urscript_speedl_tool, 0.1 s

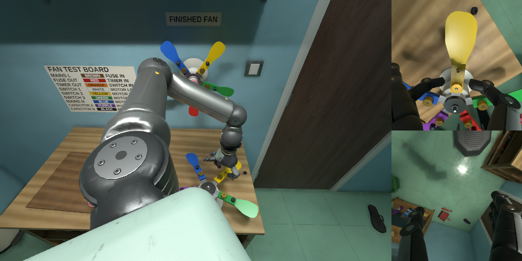R 539 329 -120, 0 100 0, -44 0 90, 126, tips 0 -75 145, 23 74 147, 0 74 147, -23 74 147. L 126 658 446, -1 100 3, 66 3 -75, 42, tips 0 31 129, 23 -103 129, 0 -29 131, -23 -101 130. Base. Head 64 42. Camera 788, 0 67 74, 100 0 0

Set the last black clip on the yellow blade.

speedl(in_tool([-0.003, 0.000, 0.001, 0.00, 0.00, 0.00]), a=5) # right
rq_move(0) # right
set_thumb([0.000, 0.000, 0.000]) # right
set_index([0.000, 0.000, 0.000]) # right
set_middle([0.000, 0.000, 0.000]) # right
set_ring([0.000, 0.000, 0.000]) # right
speedl(in_tool([0.000, 0.001, 0.007, 0.00, 0.00, -0.05]), a=5) # left
rq_move(170) # left
set_thumb([0.000, 0.000, 0.000]) # left
set_index([0.000, 0.000, 0.000]) # left
set_middle([0.000, 0.000, 0.000]) # left
set_ring([0.000, 0.000, 0.000]) # left
set_base([0.000, 0.000, 0.00])
set_head([0.00, 0.00])
